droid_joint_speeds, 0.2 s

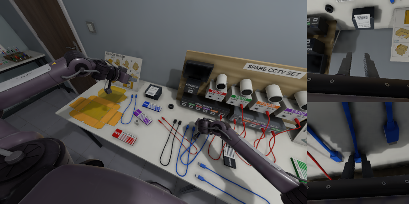R joints 49 29 -71 82 -38 -65 120, 620 -143 18, 60 -23 -77, 35 94 0, 14. L joints 74 93 -65 119 -46 -6 101, 554 353 313, 76 -21 -62, 26 97 0, 25. Torso joints 748. Base. Head 24 46. Camera 129 34 659, 63 28 -72, 41 -91 0

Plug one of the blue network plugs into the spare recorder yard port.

[-0.03, 0.03, 0.24, 0.14, -0.25, -0.07, -0.01, 1.00, 0.00, 0.00, 0.00, 0.00, 0.00, 0.00, 0.00, 0.77, 0.000, 0.000, 0.000, 0.00, 0.00, 0.00]
